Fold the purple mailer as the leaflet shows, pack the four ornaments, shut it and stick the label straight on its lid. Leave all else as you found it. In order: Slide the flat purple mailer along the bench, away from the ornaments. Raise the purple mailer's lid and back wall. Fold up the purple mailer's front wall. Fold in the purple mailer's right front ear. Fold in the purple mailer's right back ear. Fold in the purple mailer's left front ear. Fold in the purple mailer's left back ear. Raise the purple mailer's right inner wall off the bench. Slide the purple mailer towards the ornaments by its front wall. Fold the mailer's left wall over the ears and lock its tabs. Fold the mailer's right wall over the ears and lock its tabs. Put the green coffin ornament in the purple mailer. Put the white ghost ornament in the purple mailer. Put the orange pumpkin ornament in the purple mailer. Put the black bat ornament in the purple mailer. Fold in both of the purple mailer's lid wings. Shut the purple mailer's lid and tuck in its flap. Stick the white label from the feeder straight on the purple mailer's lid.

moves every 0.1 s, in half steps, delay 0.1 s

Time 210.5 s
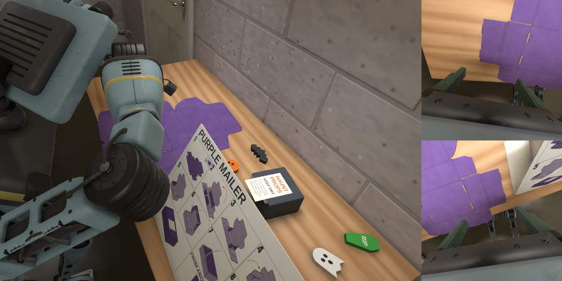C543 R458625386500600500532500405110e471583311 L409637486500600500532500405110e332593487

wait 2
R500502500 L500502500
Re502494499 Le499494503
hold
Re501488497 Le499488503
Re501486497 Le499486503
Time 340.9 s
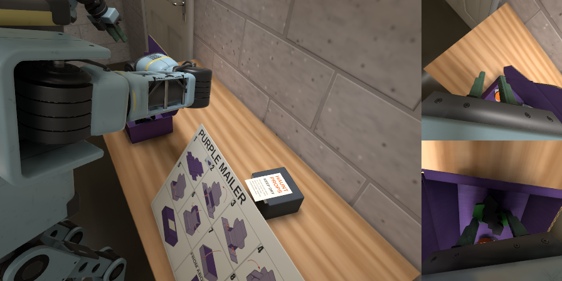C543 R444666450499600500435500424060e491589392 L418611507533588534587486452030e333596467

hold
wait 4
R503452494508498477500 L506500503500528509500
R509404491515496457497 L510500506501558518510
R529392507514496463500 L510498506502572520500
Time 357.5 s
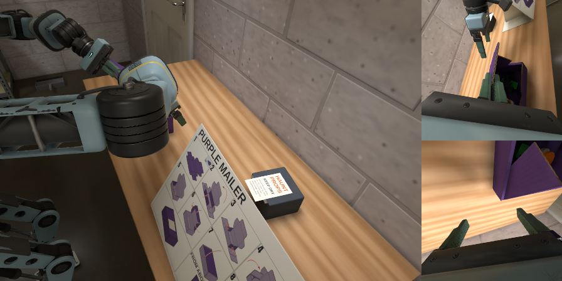C543 R474637431517585550433473569110e472567330 L431619448578554469438572469006e324602506

R477514581517460536500e498576547
R463520583520458536500e491604554
R458522582525458536500
R462518580528462535500
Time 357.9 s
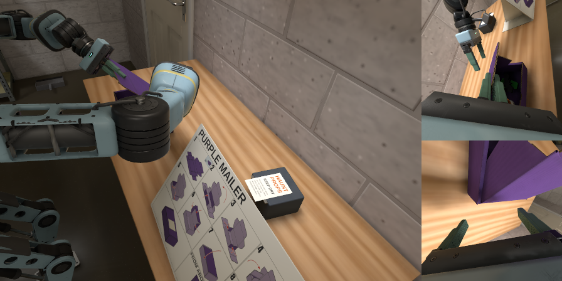C543 R470640448479578559428447544110e471582341 L431619448578554469438572469006e324602507

R467516568528470530500
R472514557525476523500
R477514551524478521500
R471516530518484516500
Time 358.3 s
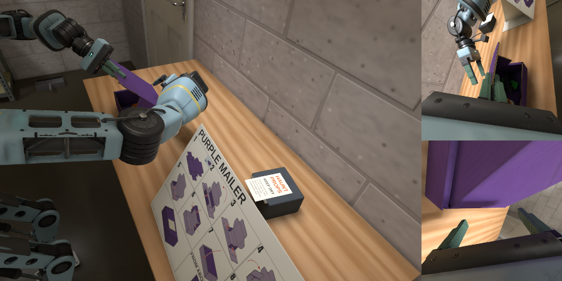C543 R463643463449557564435425515110e463600357 L431619448578554469438572469006e324602507

R462520500
R470514486
hold
hold
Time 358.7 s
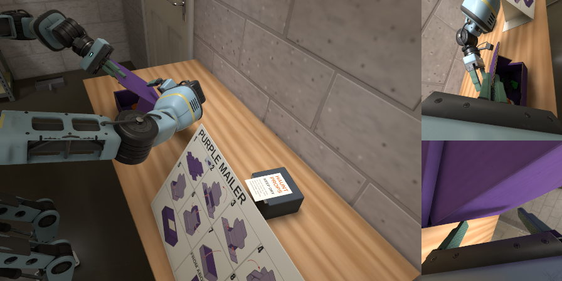C543 R456647466440548564440420504110e459606361 L431619448578554468438572469006e324602507

hold
hold
L498500499500500500494
L496500499499500502500
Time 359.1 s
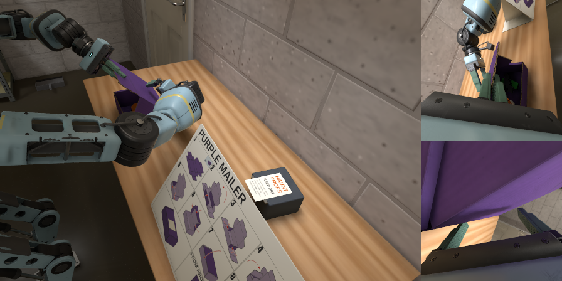C543 R456647465440548564440420505110e460606360 L431619448578554468438572469006e324602507

L494500498500500500500
R498500499 L494504498509500482500
R498500499500502503500 L494508498519500464500
R498500499 L494512498523502455500
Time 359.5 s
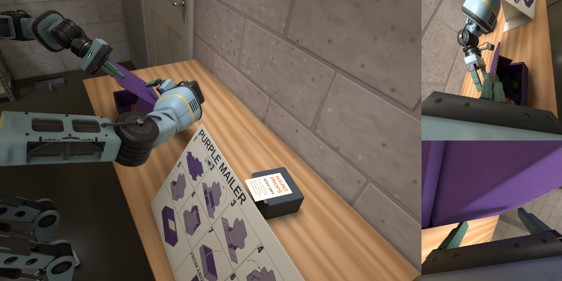C543 R456647465440548564440420505110e460606360 L430620447581550470442576471002e322604506

R498498499500502503500 L496510499526502451500
L500510500524500450500
R498500499500502503500 L500512500524500450500
L502512501524500450500
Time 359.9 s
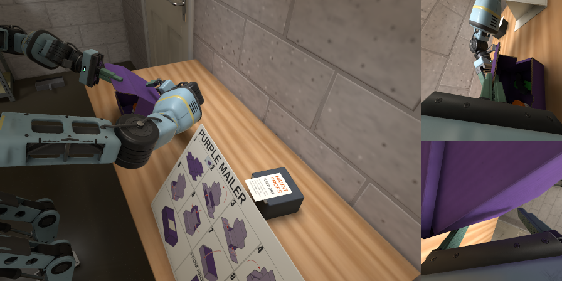C543 R455647465441547565442419505110e460606359 L429622447594525475471595486002e312617501

R496498499499500504500 L504512501524500450500
L508514503524498450500
R497498500499500502500 L509514505524498450500
L509516505524500453500
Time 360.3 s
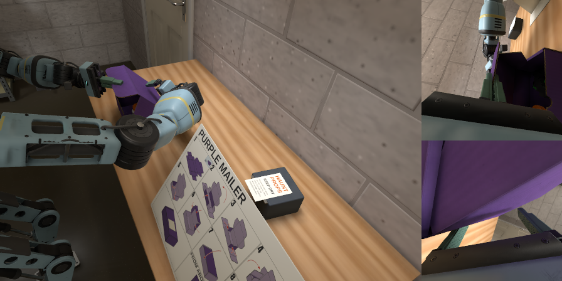C543 R455647465440547565443418506110e460607359 L430624447597494477507600503002e304635486

L509516505522498456511
L506512505514498473500
hold
L503502502
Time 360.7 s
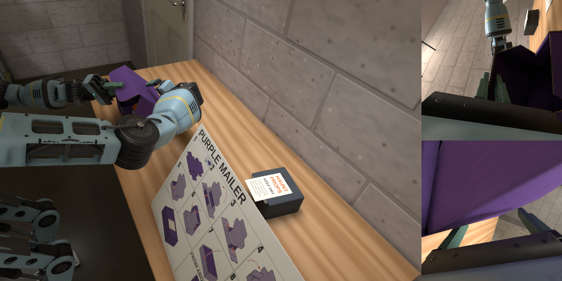C543 R455646465441547565443418506110e460606359 L431627448591469474536592518014e304651464

L503504502498498503508
L506514502491498518500
L507524501484500533518
R498502499501498498500 L507536501479500539500
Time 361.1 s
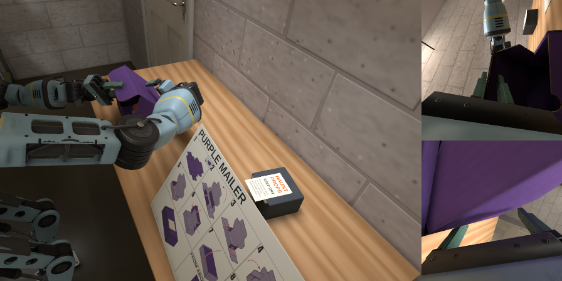C543 R455646465440547565443418506110e460606359 L431628448593473475531594516022e303649466

R497502498501498496500 L503540500478500541508
R494504498501496493500 L497544500478498547500
R494506498500494490497 L494542501477498551500
R492508497501492486500 L493538499474500556500
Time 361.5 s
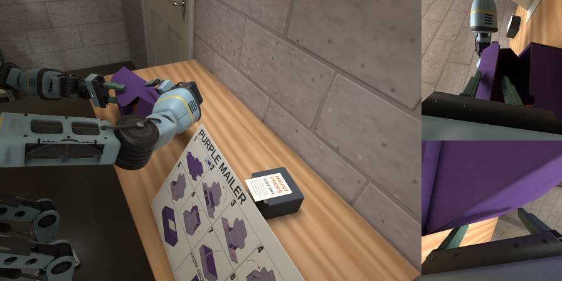C543 R455646465441548565439421505110e460606358 L431635447597498477502600500045e304638483

R491508495501492483500 L491536498471500559500
R491508495499492482500 L490536497472498557500
R491508495500492484500 L488534498477498551500
R492506497499494492500 L496522499485500532500
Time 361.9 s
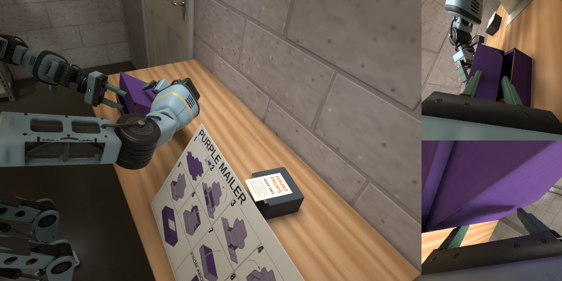C543 R454648464445555563429429500107e462604357 L428642446592531474464591481044e311620499

hold
R496506499
hold
R496506499500500497500 L503502502500500503500
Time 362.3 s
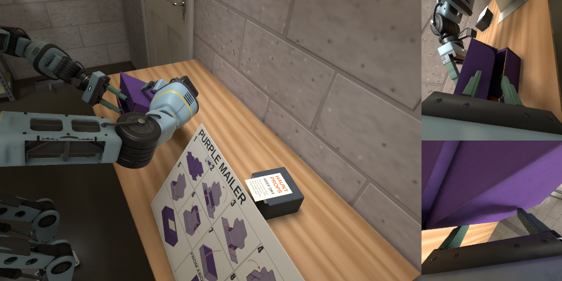C543 R453648464446557562427432499107e462603357 L427644446587542472452584476044e314615502

R497510498500500490500 L502512501497502510500
R498512493500500484496 L498522499493504515500
R498514493501498480500 L495530496493504512500
R494514495499496479500 L490530497
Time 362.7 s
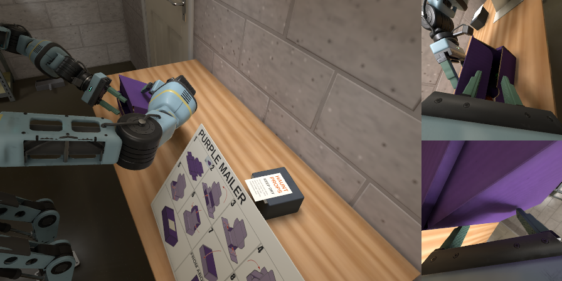C543 R453649463451561562421438498104e463603355 L426648445583547469445580474044e315613503

R492514494500494474500 L465514503
R491516495502492471500 L442488515
R489520494504494470500 L442450528
R491516495504496470500 L455430534
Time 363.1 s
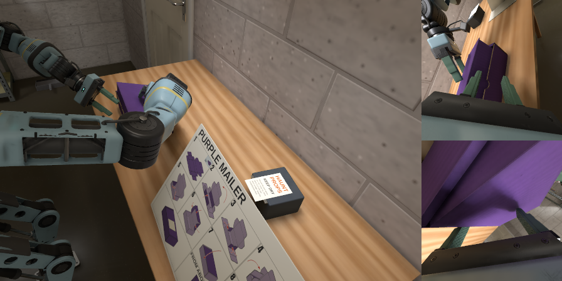C543 R451651463461568562411454494104e465600354 L417648447582548468444578474044e308611504

R494516495502496471500 L477448523
R495516496501496476500
R497516498501498486500
R500514500501500493500e500494503
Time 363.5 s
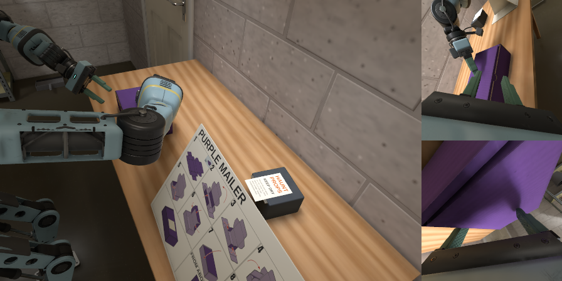C543 R450654462472573563405471491103e466596353 L412640451582548468444578474044e301601506

R501510498e500494503
R503504500
R506490502
R515470504
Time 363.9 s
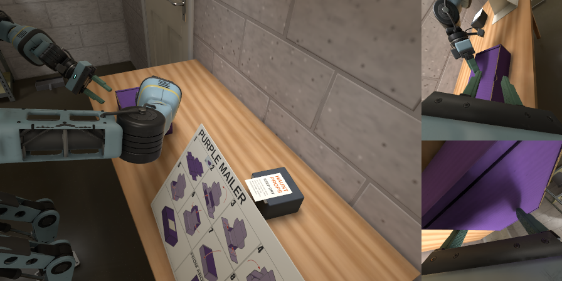C543 R450654462473573563404473491104e466595353 L412640451582548468444579474044e301602506

R524438499
R529422490
R517446491
R505482497 L500500500
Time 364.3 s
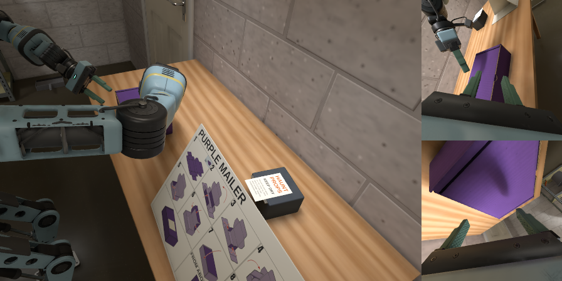C543 R455641461474573563404473491103e468589351 L412640451582548468444579474044e301602506

hold
hold
R523464475500502500500 L540474517495504496500
R543430450500504500500 L576450530488510493500
R546422445 L576450517483512489500
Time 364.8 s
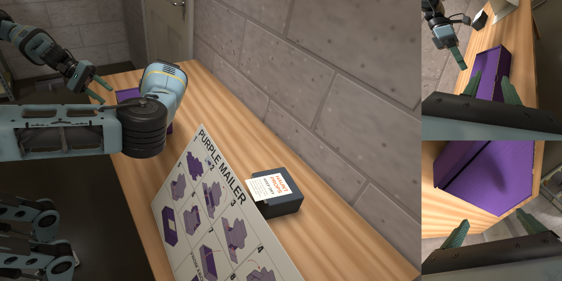C543 R456638459474573563404473491103e469587348 L415638452582546466444579473044e303600507

R533436452499502502500 L555464495480512489500
R525440459500502500460 L542472485480514489482
R525444461500502500460 L534476483483512489500
R527448463500502500460e504472462 L528482487486506492500
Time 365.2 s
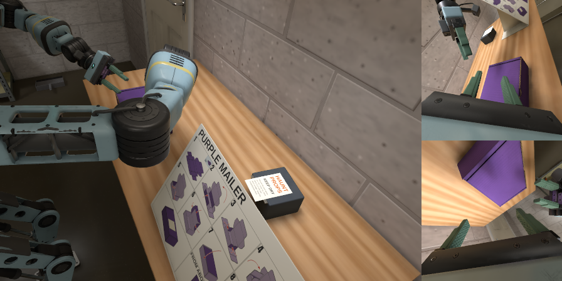C543 R465623448475573564404473494103e472580336 L429629453581535452447579468036e317588510

R526450464500502500460e502472468 L522488485486506492500
R516464474500500500460 L535490466484512485500
R506482489500500500471 L560486438479516475500e589520478
L556494439481512479500e576536478
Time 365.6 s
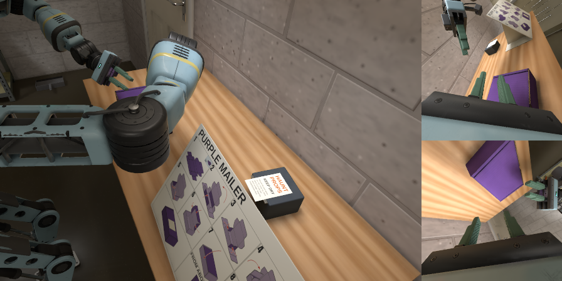C543 R470612441476573564404474495045e472574329 L435625448580521444452579462026e331577510

L528496471490504490500
hold
hold
L497500500500500500500
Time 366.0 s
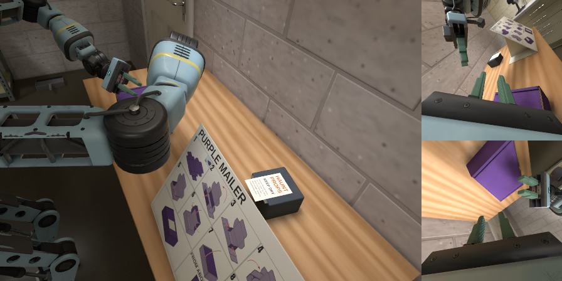C543 R470612441476573564404473495030e473574329 L443625440578509438458580458026e341582507

B502498498
B507492493
B513485487
B519478480
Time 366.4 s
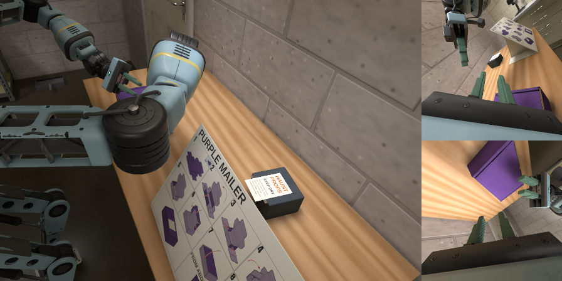C543 R471612439477573564404473496030e474574328 L444624439578508438458580458026e343582506

B524472475
B527468472
B528466471
B528467471
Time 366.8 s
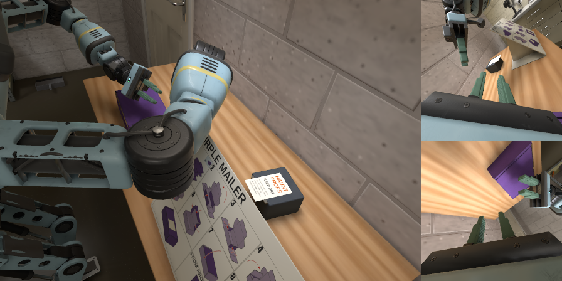C543 R491612426482573566404473503030e485574315 L464625428573509432455580461026e368582502

B527469472
B523473475
B518478480
B513485487
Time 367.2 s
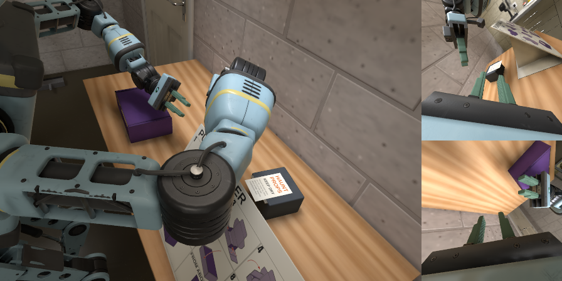C543 R514612409487573567404473511030e498574298 L487625413567509426451580465026e396582495

B507493493
hold
hold
hold
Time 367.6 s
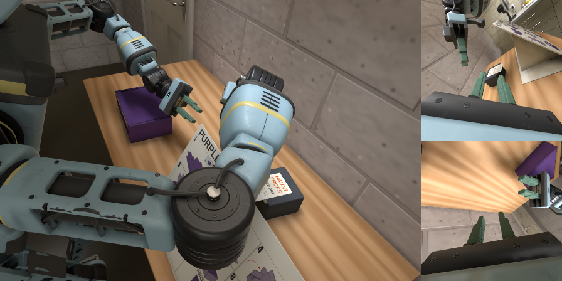C543 R520612403489573567405473513030e501575293 L493625408565509424450580467026e405582493

hold
hold
R502500501
hold
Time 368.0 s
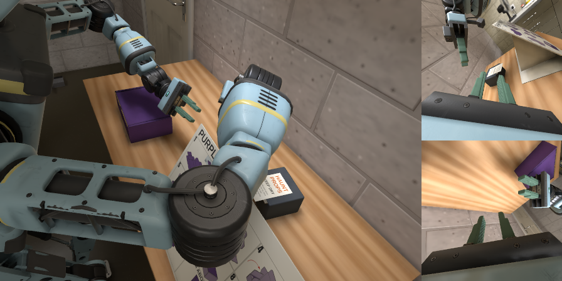C543 R520612403489573567405473513030e501574293 L493625408565509425451580467026e405582493

hold
hold
R512474481 L527514465505496491500
R522446462 L553526433507492481500e539590459
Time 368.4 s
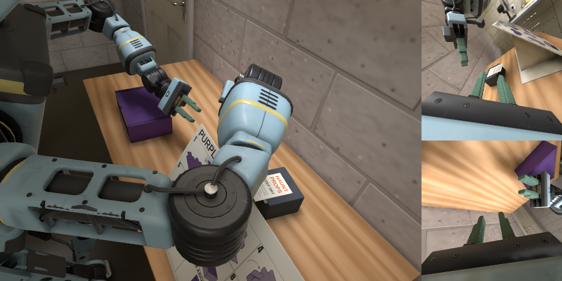C543 R520612403489573567405473513030e501574293 L493625408566508425452581467026e405582493

R531436453503502499500 L554532431512490481500e535596455
R531442458 L544530446516486486500e524580458
R519466476503500499500 L538528457517486489500e530548459
L538524457518486487500e548512455
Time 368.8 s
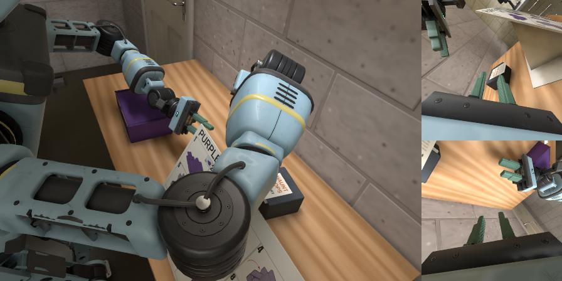C543 R526599394490572569405474514030e500571288 L504631393572507431464589471026e412600484

L552528444523480482500
L566532426529476479500
R501498498 L576526415534472477500
L576516415537470476500
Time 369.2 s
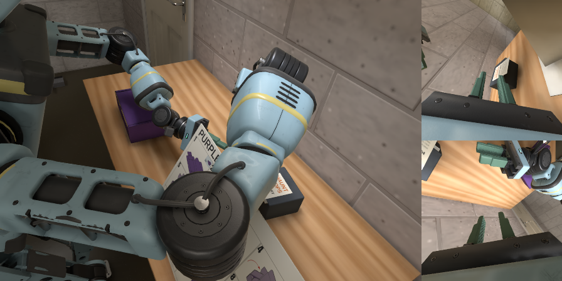C543 R526599394490572569404474513030e500570287 L516637380583507444481597484026e426600470

L550506443526480484500
L519500476510492494500
hold
hold
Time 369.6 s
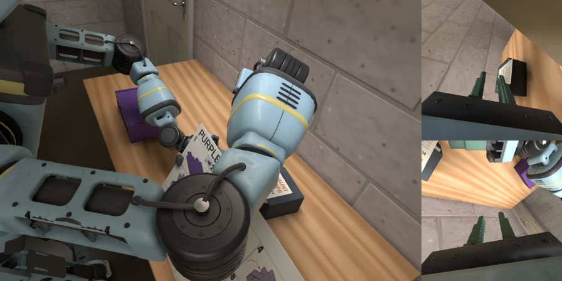C543 R526598394490572569404474513030e500570287 L525639370589506455491600497026e438599452

L505528496503500495500
L511556492503500490500
L509568491503502490500
L511558492503502490500
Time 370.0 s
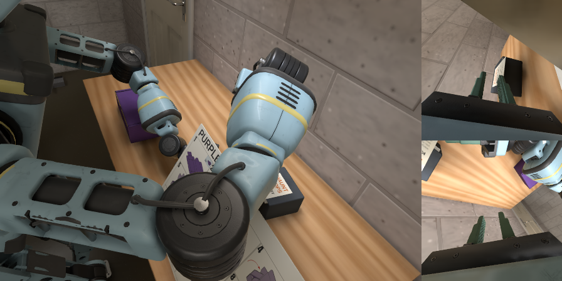C543 R526599394490572569404474513030e500570287 L526646369589503455496600499026e437605448

L520536488
L529512483501500498500
L536500483
L532500485
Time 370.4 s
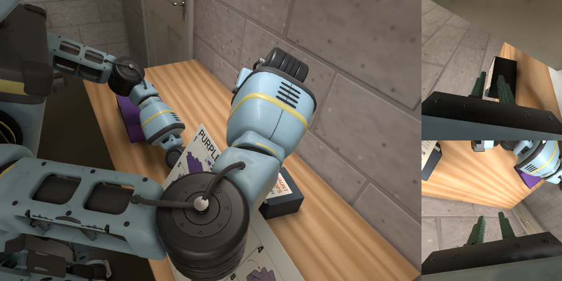C543 R526598394490572569404474513030e500570287 L531653366589500454500600500026e437612440

L519500490
hold
L500500500
L499500502500500500486
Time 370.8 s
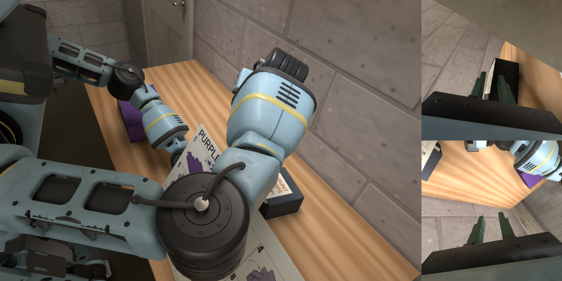C543 R526598394490572569404474513030e500570287 L535653364589500454500600500026e438612434

hold
L500500500
hold
hold
hold
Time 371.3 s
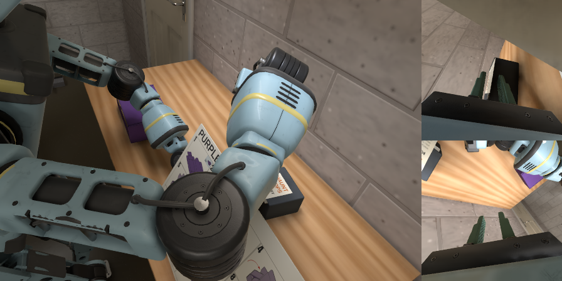C543 R526598394490572569404474513030e500570287 L535653364589500454500600500022e437612434

L500500500500500500488
hold
hold
hold
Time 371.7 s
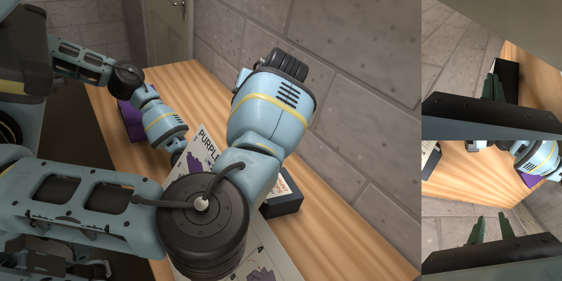C543 R526598394490572569404474513030e500570287 L535652364589500455500600500000e437612434

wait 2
L502494501497500510500e507482508
L502484501495500518500
L503472499494500520500
L502466501495500518500
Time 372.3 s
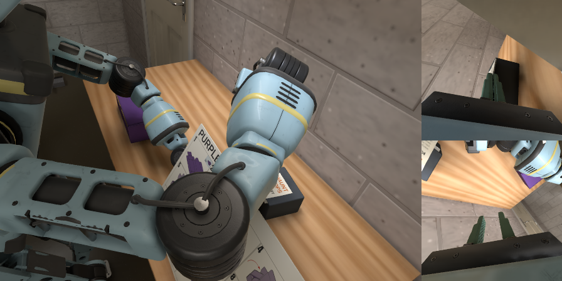C543 R526598394490572569404474513030e500570287 L535651364589505455494600498000e439609436

L497456505498500508500
L493446514499500497500
L490424536501500494500
L487402552
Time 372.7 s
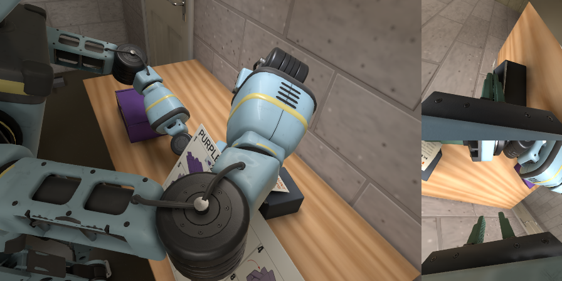C543 R526598394490572569404474513030e500570287 L534642366589510455487599496000e440601442

L476398564
L462408568499500497500
L446430573500498496500
L429454576
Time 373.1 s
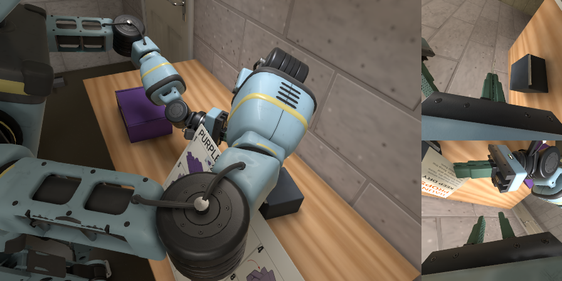C543 R526598394490572569404474513030e500570287 L529621379589508455489599497000e437584459

L415486573501498498500
L407516566502498496500
L402540559
L400552554501498498500
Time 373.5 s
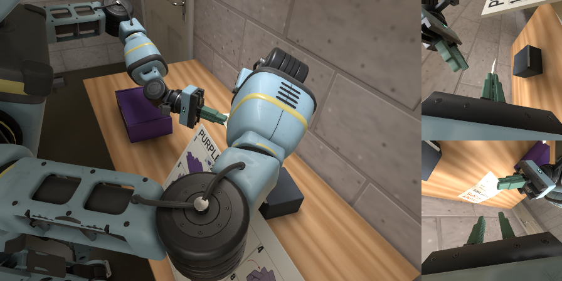C543 R526598394490572569404474513030e500570287 L511617395590507457491600498000e425578477

L401556552499498497500
L410552548
L444534529501500498500
L480512508
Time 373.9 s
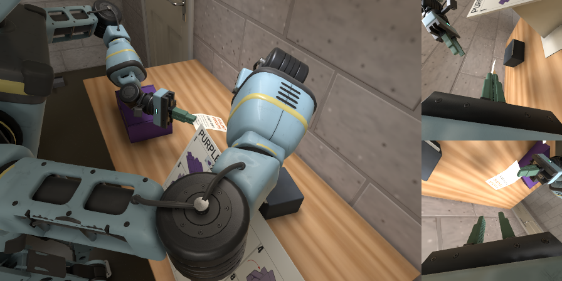C543 R526598394490572569404474513030e500570287 L490628406591506458492600497000e409586489

hold
hold
hold
hold
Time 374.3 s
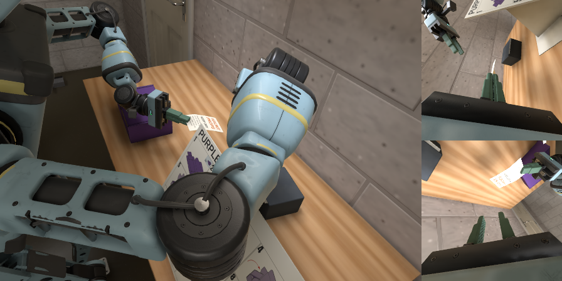C543 R527598394490572569404474513030e500570287 L488629407591505458493600498000e408588490

B499501500
B498505502
B496511503
B493517505
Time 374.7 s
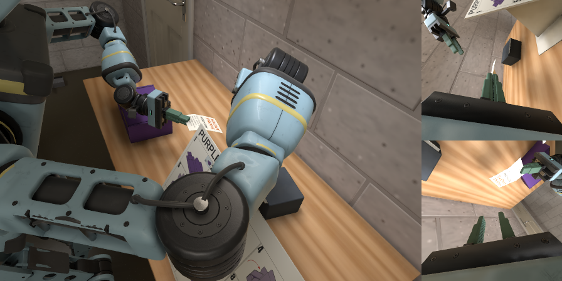C543 R526599394490572569404474513030e499570288 L487629408591506458493600498000e407588491

B491522507
B489526508
B488530509
B487533510
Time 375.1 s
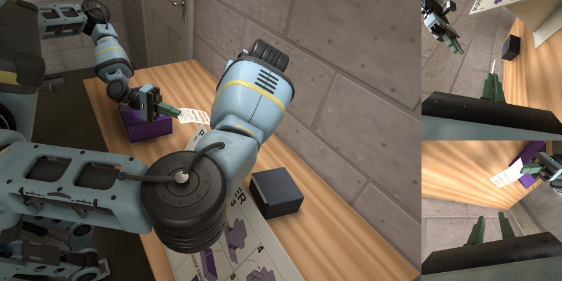C543 R518598404488572569404474511030e493570297 L479629416591506460493600498000e397588498

B486535510
B485535510
B485535511
B486534511
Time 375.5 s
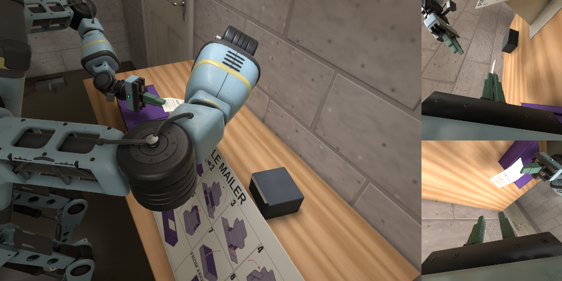C543 R504598419486572568404474508030e483570311 L465629430593505463493600497000e380588509

B487532510
B488529508
B490526507
B492521507
